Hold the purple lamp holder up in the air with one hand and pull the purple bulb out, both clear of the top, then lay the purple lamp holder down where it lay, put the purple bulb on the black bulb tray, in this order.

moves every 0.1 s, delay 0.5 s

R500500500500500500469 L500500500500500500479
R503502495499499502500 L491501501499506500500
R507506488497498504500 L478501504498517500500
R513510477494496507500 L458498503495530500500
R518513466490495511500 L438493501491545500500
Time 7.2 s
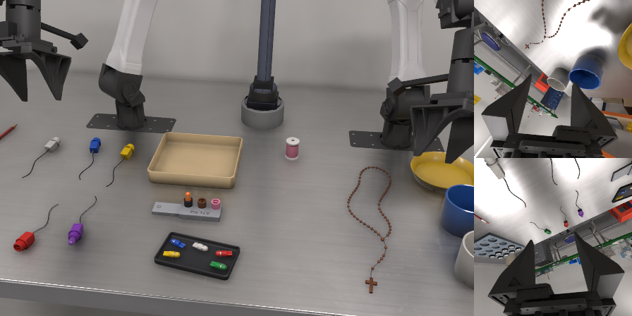C533 R410608459504585448592477469075 L579616424485582444586539534075

R519514454486495514500 L421490502487555500500
R518512442481495517500 L410489503484562501500
R515512432479495518500 L405486505480566503500
R515514426478495519500 L402482507477569505500
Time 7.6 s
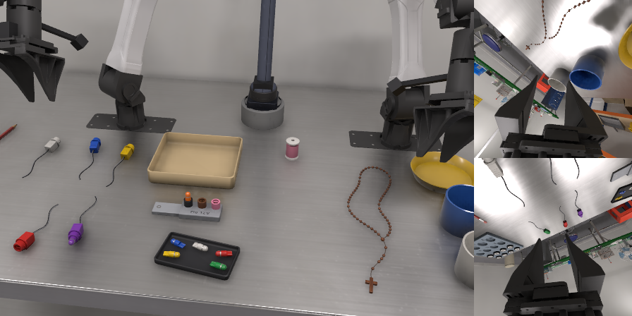C533 R412609457504585447594478473044 L576616424481581445588538527054

R516519429481494517500 L402483509476569507500
R518527436486494514500 L402486512478566509500
R516530445492495510500 L403489516480565511500
R512525451495497507500 L405490521481566513500
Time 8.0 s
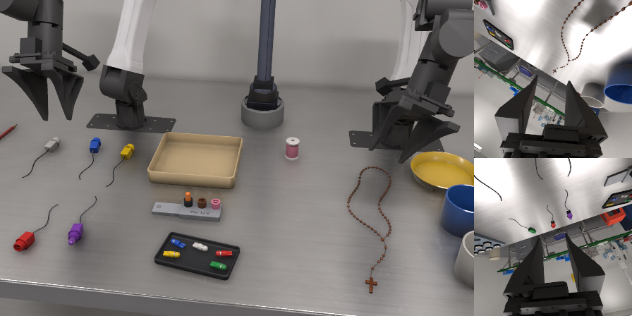C533 R421615446503579439598486487044 L554616428455578457589539477054

R507521460499499504500 L414492519484558513500
R504520471503500502500 L426494512487544511500
R502516481504500501500 L445495506491529508500
R501506485
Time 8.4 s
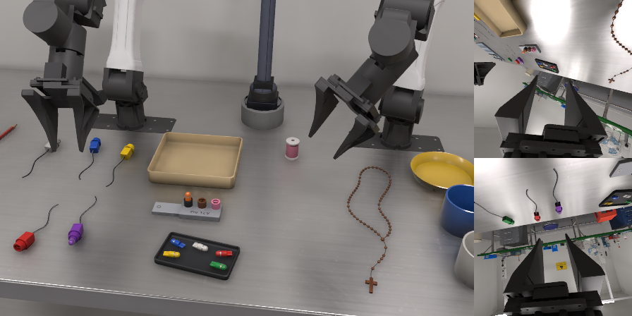C533 R428622429501572431600498499044 L528615433432571481557535426054

hold
hold
R500494488
R501500479497501500500
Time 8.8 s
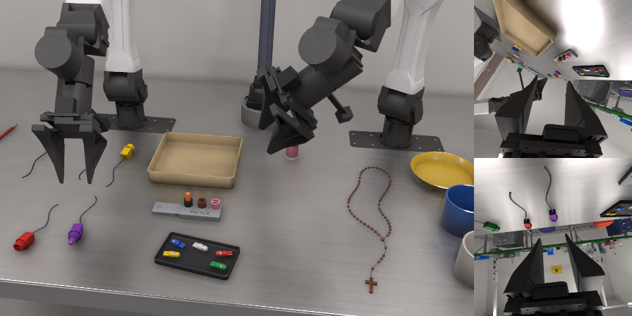C533 R431631422501576435600500502044 L507615438424565508516529406054

R502508470497500499500
R503518465499500499500
R503525465500500498500
R504524468500500498500
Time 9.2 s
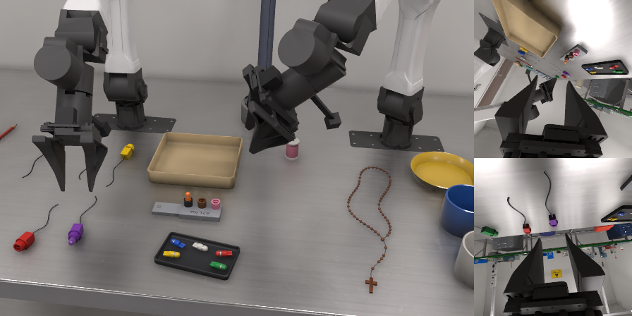C533 R431632422501577436600500502044 L504615438424564510510528404054

R505521471499501499500
R504516476499501499500
R504513480499500499500
R502507484499501499500
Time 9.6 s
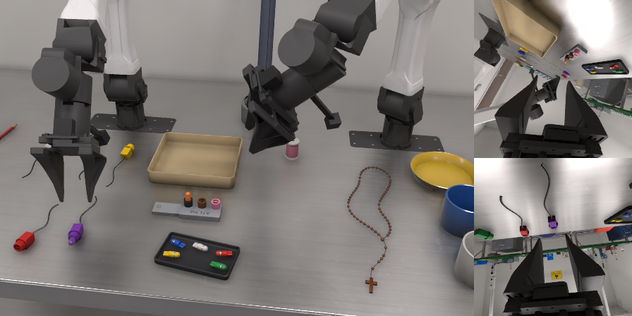C533 R431638417502578438600500503044 L504615438424564510510527404054

R501503487
hold
hold
R502497490497501500460
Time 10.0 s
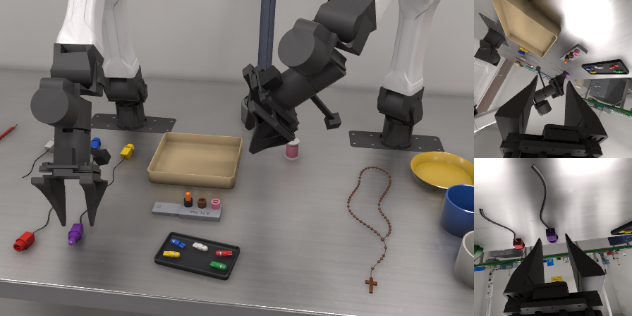C533 R432645412503581441600498503044 L504615438424564510510527404054

R502497490498500500460
R502497490498500500460
R502497491498500500482
R501495492 L492495498
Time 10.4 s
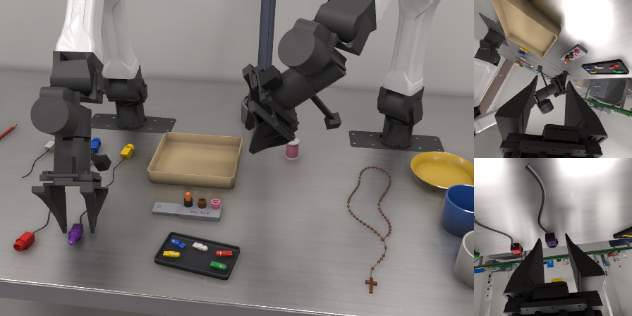C533 R432647412503581442600498503044 L504615438424564510510527404054

R501483495499499500500 L490496495498501502500
R501468499499496501500 L488497493498499501500
R507451504498488504500 L485497492
R515439510497478507500 L482498492499499500500
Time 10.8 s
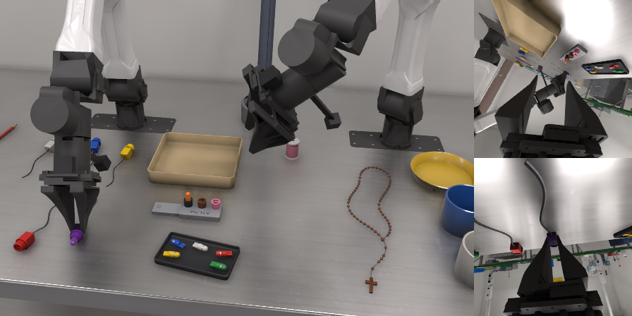C533 R432646411503581441600498503015 L504615438424564510510527404054

R524442518495467510500 L479499492499498500500
R533457525496458513500 L477499491
R536473528496453515500 L475499491
R535485528495451517500 L474499491
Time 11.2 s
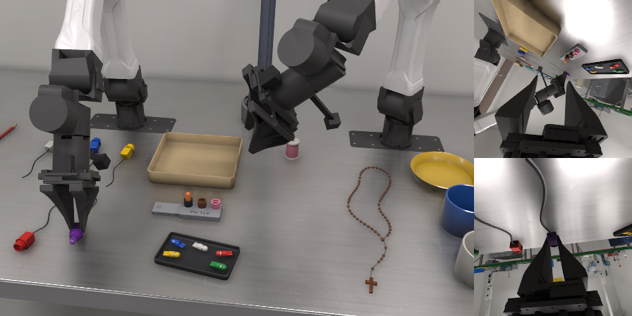C533 R432644411503581442600499504015 L503615438424564510510527404054

R534489524492451518500 L474498491499497501500
R533490521489451518500 L474499491500497501500
R534489518486452517500 L476499492
R536488517485453516500 L477499492
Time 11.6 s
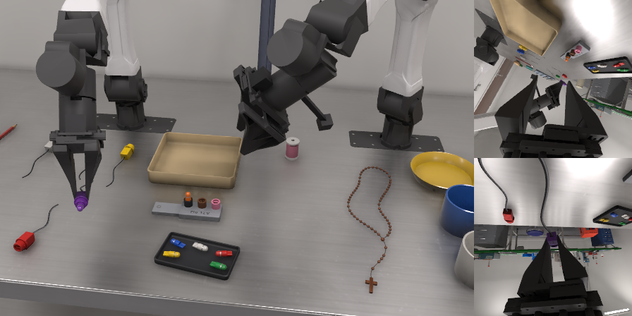C533 R438628414512577438595510531015 L499615437424565511510528404054

R536489517484453516500 L478500493
R537489517483454516500 L479500493
R536490519483457515500 L479500493499499500500
R536491520483460513500 L480501493
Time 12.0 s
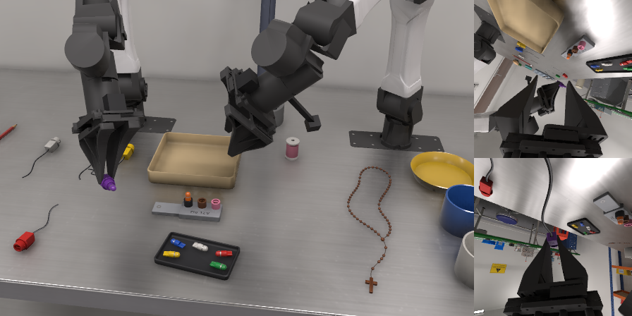C533 R447625420526575439572527564015 L494615436424564510511528405054

R538490520480458513500 L481500493
R539489519478455513500 L483500494500498500500
R535490519480459511500 L485500495
R530492518483467509500 L487500496500499500500
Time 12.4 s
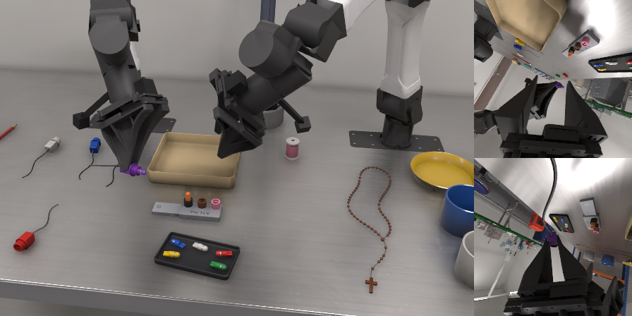C533 R456622424539572442538545581015 L490616435424564510511529405054

R521494514487477505500 L489501496
R514497510
L492501497
hold
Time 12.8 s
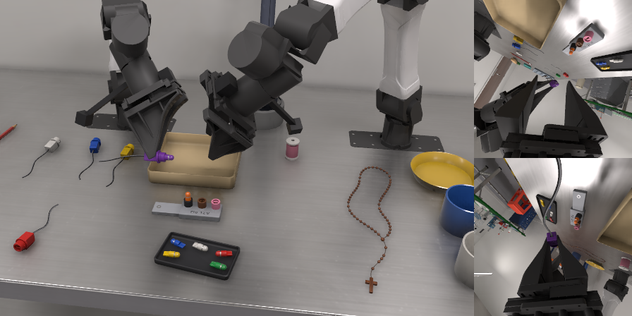C533 R466620430551568447503559580015 L486616434424564510511529405054

L492500498499500500474
R503499501499499500500 L488502500500503499500
R501500500500501499500 L483503503500506498500
L479505504500507497500
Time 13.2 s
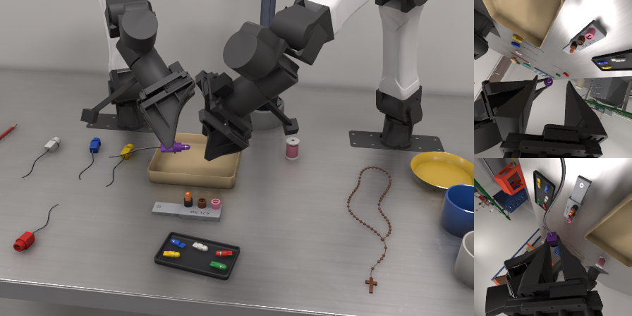C533 R470618433556566450488566574015 L485616434424564511511529405054

L478507505500508496500
L480507506500507497500
L482506504
L487505502500504499500
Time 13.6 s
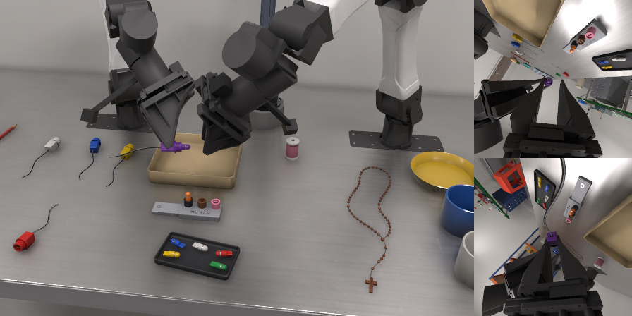C533 R470618433556566450487566574015 L484616434424564511511529405028

hold
hold
hold
R499500499500502500505 L496503502500502499495
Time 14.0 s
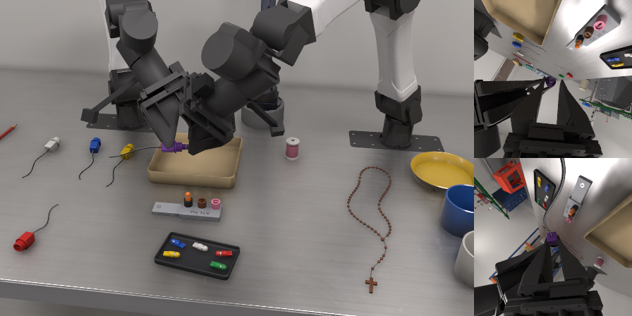C533 R470618433556566450487566574015 L478616434426565515506528404028

R498500499
L496503502500502499495
L496503502500502499495
L496503502500502499495
L496503502500502499495
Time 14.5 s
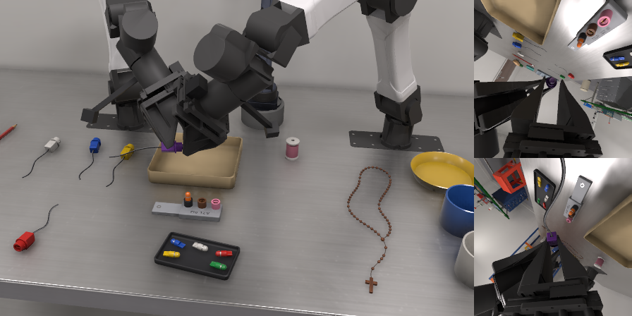C533 R470618433556566450487566574015 L477616434426565515505528404028

L496503502500502499495
L496504501500502499496
L496504501500502499497
hold
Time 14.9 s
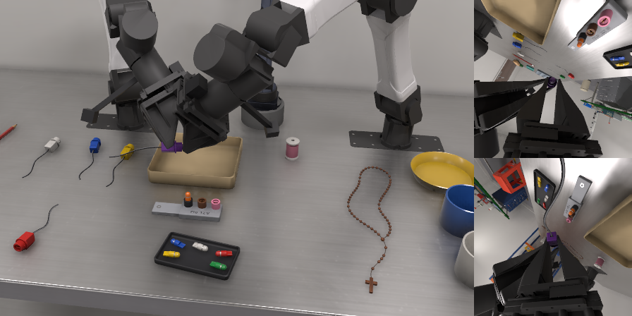C533 R470618433556566450487566574015 L477616434426565515505528404016

hold
R496500498499503502500 L502507502501501497497
R492501497499505503500 L508509502503500495500
R487502496499507505500 L514512503504499492500
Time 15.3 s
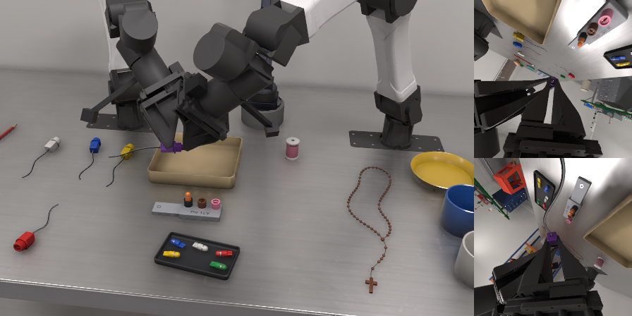C533 R470618433555567450487566574015 L477616434426565515505528404009

R482503495499508506500 L519515505505498490500
R477503495499510508500 L524517508507498488500
R473504494499512509500 L529519510508497485500
R468505494499514511500 L534522512510497483500
R463506493499516513500 L538524514511496481500
R458506493499517514500 L543527515513496478500
R453507492499519516500 L547529517514495476500
R448507493499521517500 L552531519515495474500
R444508493499523519500 L556533520516494472500
R443508493 L557533521517494472500
hold
R444507493499523519500
L555532520
R444506492
L555532519
R448504492498521517500 L552530518515495475500
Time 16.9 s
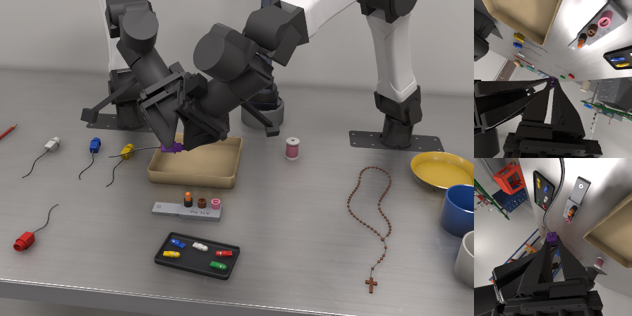C533 R468619433554567449488566574015 L478617434427567515507529405009

R467502499499513511500 L537521514510496481500
R475502501500510509500 L528516512508498485500
R476502502500510508500 L525515510507498487500
R480502503 L521513508505498489500
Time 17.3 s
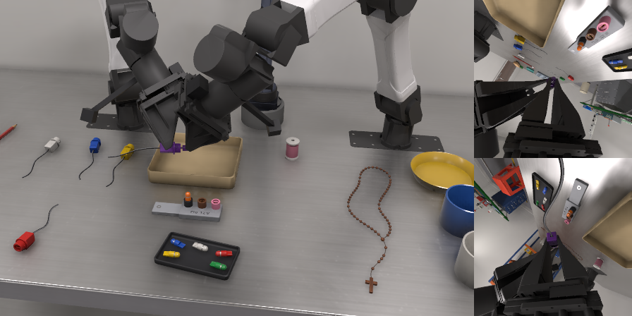C533 R463620432545570445489565575015 L483619436432572518511533406009

L517512505
L513511502503498493500
hold
hold
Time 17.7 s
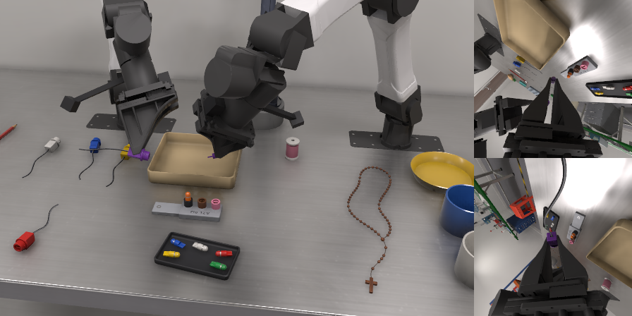C533 R454620430530573439492566575015 L492624440443579523519539410009

R492502495503512494500 L501506486497499499500
R490502486505522486500 L494504473493499502500
R486504481507531480500 L491503461489499503500
R485504476508538475500 L488503452486500504500
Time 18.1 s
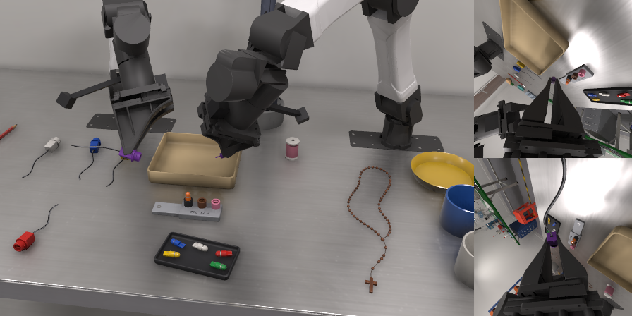C533 R452620430525574438493566575015 L494624441447581525521541411009

R487500474506541472500 L487503444483500505500
R488500475506542470500 L488504441482500505500
R489501477506543470500 L488505438481501504500
R488503478507544469500 L488506434480501504500
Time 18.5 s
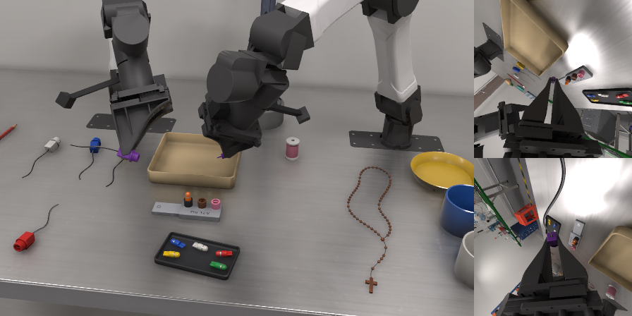C533 R450622430523575439501563578015 L495625440447581524521540411009

R488504478507545469500 L488506430479501505500
R488504478506545469500 L488506428479501505500
R487505476505545469500 L489505431480500505500
R487507475504544470500 L488505435481500505500
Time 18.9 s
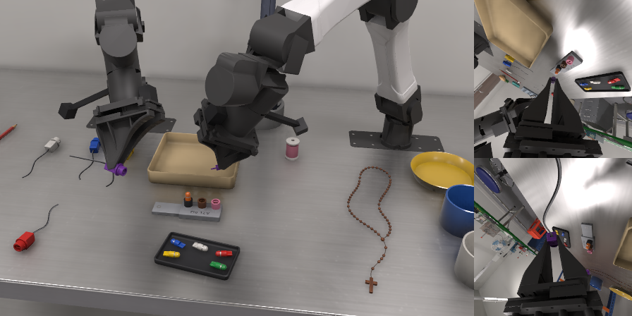C533 R445624424518577439540552576015 L492624428443581514521531407009

R486509472502543471500 L486507441482500505500
R487514469501541473500 L486511448484499504500
R487525473501537476500 L489522459488499502500
R488535478501532479500 L494532469493499500500
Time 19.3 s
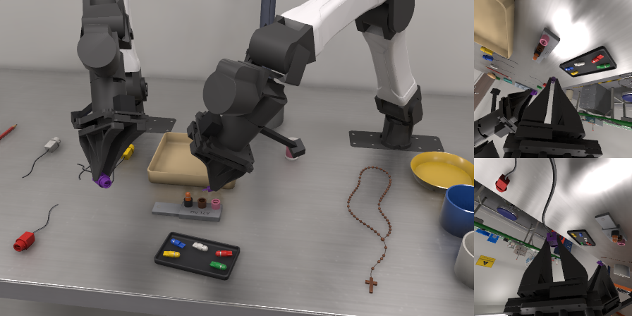C533 R440627420512578439576532556015 L489625413440580502519518403009

R490537481499523485500 L496536476495499500500
R492536483497513491500 L498534480
R497535494499506495500 L500532486498499499500
R500534504503502497500 L503532493500499497500
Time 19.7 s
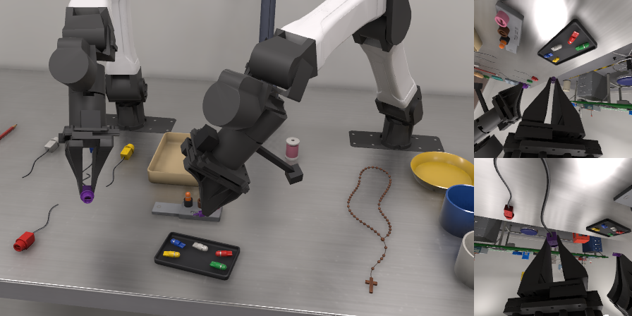C533 R435632415506580440596511524015 L486626399437577492520506402009

R501527507 L505530496
L506527498
hold
hold
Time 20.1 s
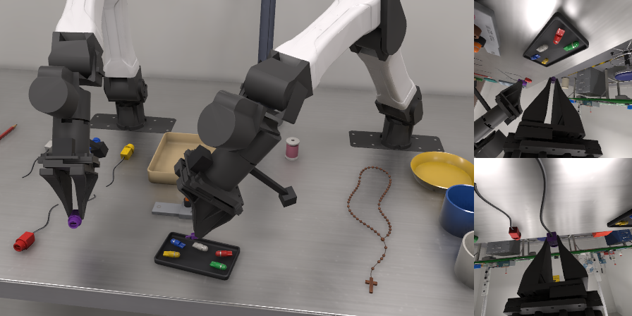C533 R432641411503580440600499503015 L484632394436576488520502402009

R501502500500500499521 L502509498500500499500
R501495497499500500500 L500502499500500500500
R500494497 L499507500500501501500
R500493499500500500500 L497514501501502502500
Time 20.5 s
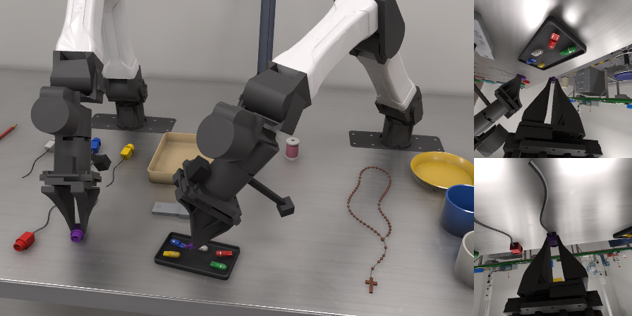C533 R432647411503581441600498503015 L483636394436576488520502402009

R500487504502500500500 L496519501500502503500
R500478510503500499500 L496523502500502504500
R499467517502499499500 L497525502
R499454522498498499500 L497522502500502504500
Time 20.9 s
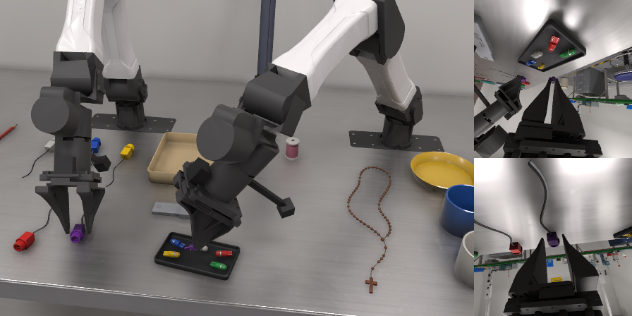C533 R432647411503581441600499503036 L483636394436576488520502402009

R501443528492497498500 L496518501
R503440533487496498500 L497516502
R503448536485497498500 L498515502501502503500
R502464538488498499500 L499514503
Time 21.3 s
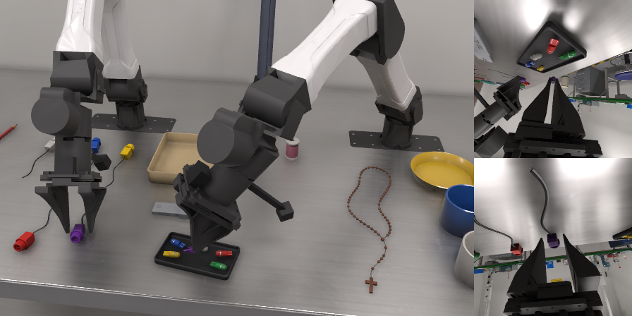C533 R432647413503583444600498503036 L483639394435575488520502402009

R501484531495499499500 L500511503502502501500
hold
L502511503502501500500
hold
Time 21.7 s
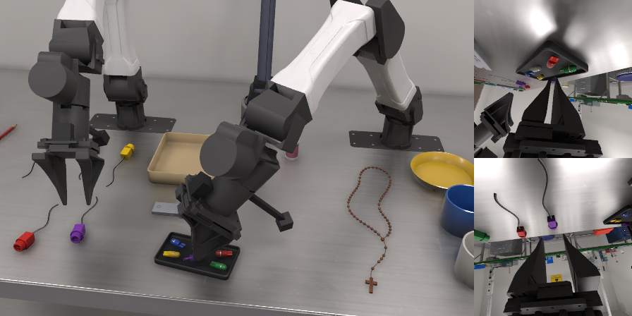C533 R432630418504576435600498504036 L483643395434574489519502402009

R501508509
hold
R501507508502499500500
L502510500502501499500
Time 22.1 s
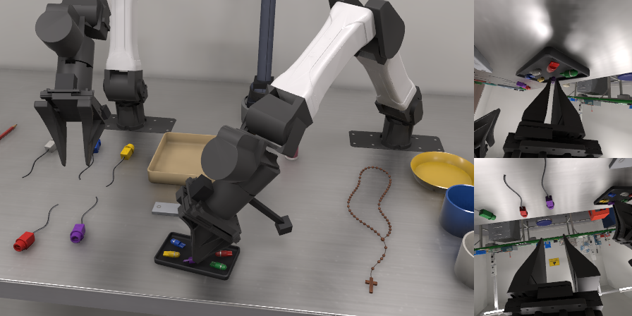C533 R432621425504568427600499504036 L482644395433573489518502402009

L502511499502500498500
L502511498
hold
hold
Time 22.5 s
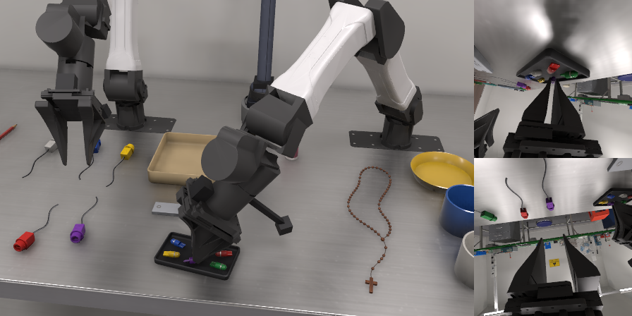C533 R432621425504569428600498504036 L483644395433573489518502402009

hold
hold
L499499496500500500509
L498491495499500501500
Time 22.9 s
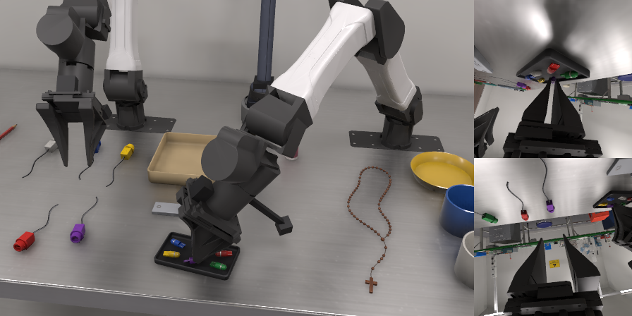C533 R432622426504570428600498504036 L483644395433573489519502402009

L498489495
L499488496
L502480498500501501500
L507471502501502500500
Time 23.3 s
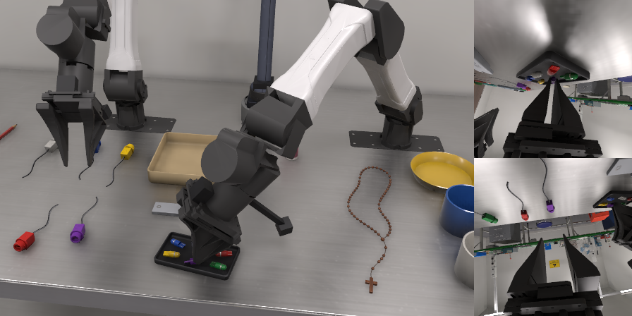C533 R432622426504570428600498504036 L483645395433574489519503402013

L515461506502502501500
L523450510501503504500
L530433509498504511500
L535421506494506518500
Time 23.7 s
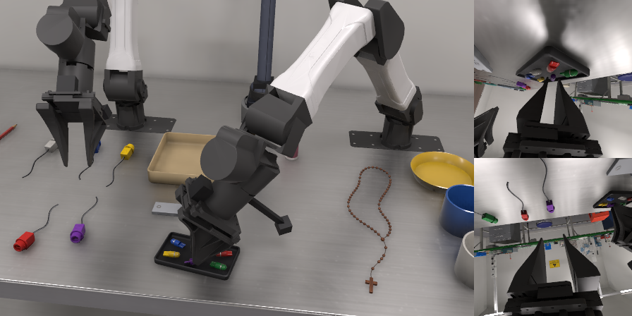C533 R432622426504570428600498504036 L482643395433573489519503402018

L541428504494503517500
L540445500494500513500
L529467499
hold
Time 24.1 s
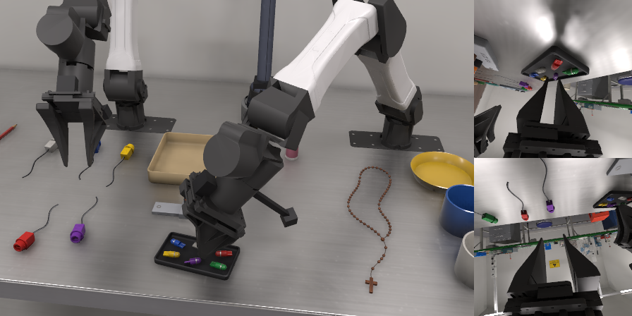C533 R432622426504570428600498504036 L487638396433574492518505402018

hold
hold
hold
hold
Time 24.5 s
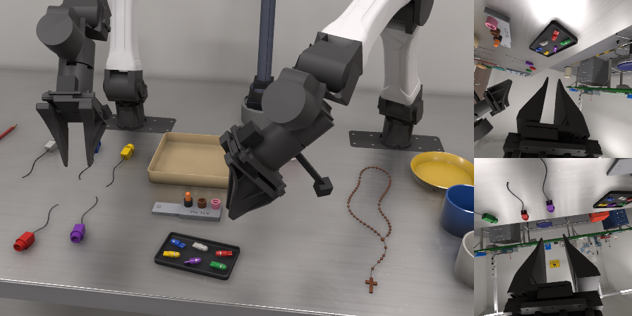C533 R432622426504570428600498504036 L499620396425565487519502402018

L500494502
hold
hold
hold
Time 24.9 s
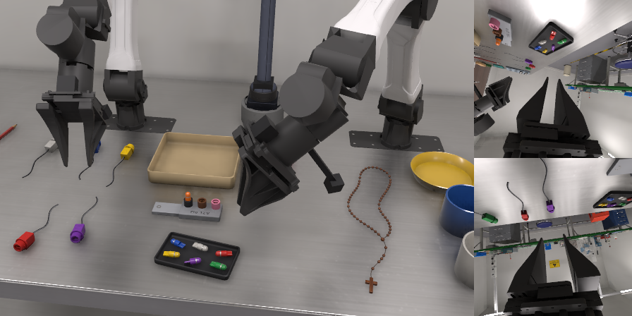C533 R432622426504570428600498504036 L500620396425565487519503402018

hold
hold
hold
hold
